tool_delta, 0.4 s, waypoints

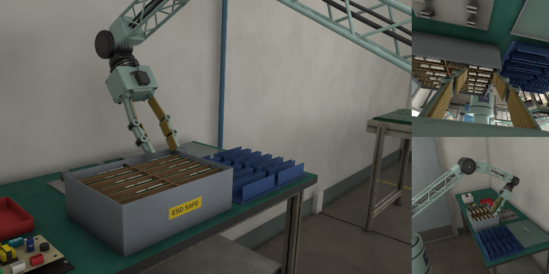R -122 272 994, 45 80 -40, 66 0 75, 78. Base. Camera 1160, 1 24 97, 100 -2 0

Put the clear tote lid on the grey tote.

R505539461500518501500 B500500500
